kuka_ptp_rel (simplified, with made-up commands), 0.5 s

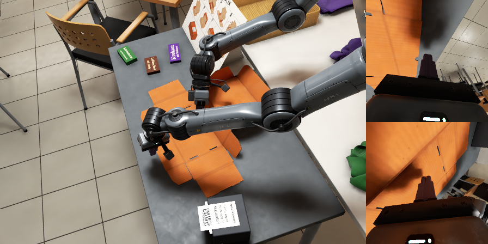R joints 33 -8 -13 43 -58 -45 56, 533 79 54, 3 61 -79, -22 77 59, 0. L joints 38 0 4 43 -10 -66 -50, 680 224 60, 26 -10 -96, 82 55 16, 0. Torso joints 510. Base. Camera 353 832 1052, 19 -59 -79, -98 -16 -11

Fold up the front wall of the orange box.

R: PTP_REL {A1 2.30, A2 -0.50, A3 -0.94, A4 -8.01, A5 4.63, A6 4.09, A7 -5.65}
R: GRIP(5.0)
L: PTP_REL {A1 3.66, A2 0.28, A3 -0.94, A4 -11.06, A5 1.38, A6 7.44, A7 -0.98}
